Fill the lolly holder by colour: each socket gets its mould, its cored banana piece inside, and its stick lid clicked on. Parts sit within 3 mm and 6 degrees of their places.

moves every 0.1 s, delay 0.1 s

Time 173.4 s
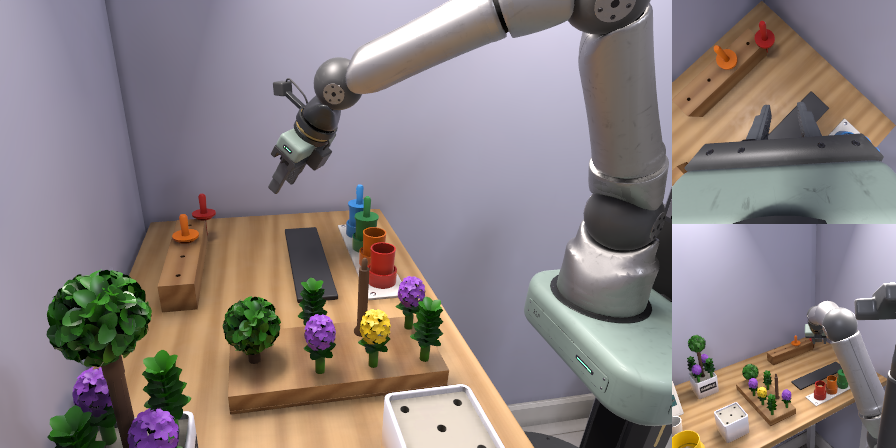C525 R466578452456585528545494589037e573498409

R447508489496483497500
R447508490496483498500
R451509491497485499500
R455509491497486499500
R465510492497489500500
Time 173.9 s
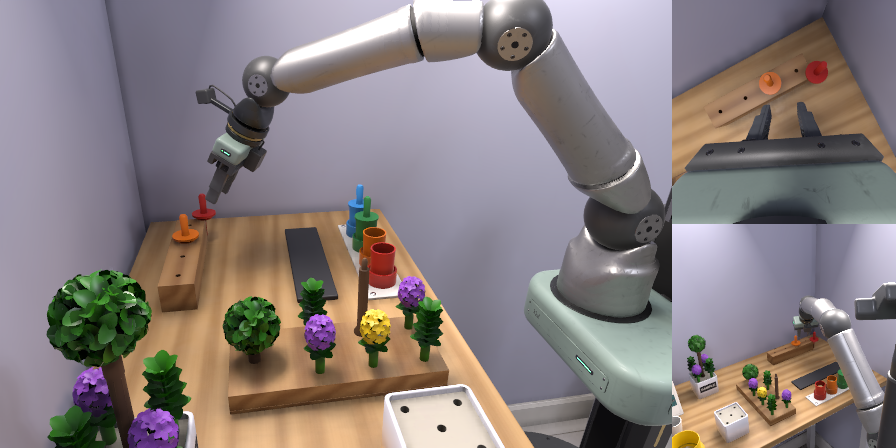C525 R438582446455589509516498599037e552513421

R477511496498493500500
R488507497499496500500
R495504499
hold
hold
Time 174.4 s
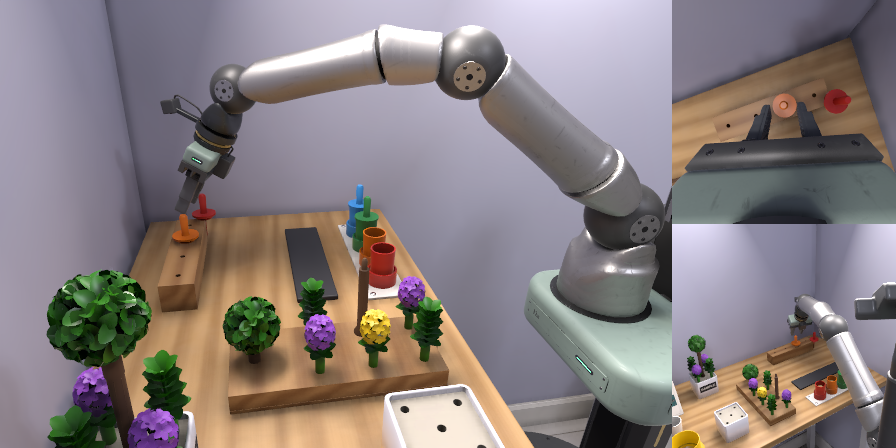C525 R432585445454589504509500600037e546519424

hold
hold
R498510500
R496519500e494508495
R496524500e493509495
R496522499e494508499
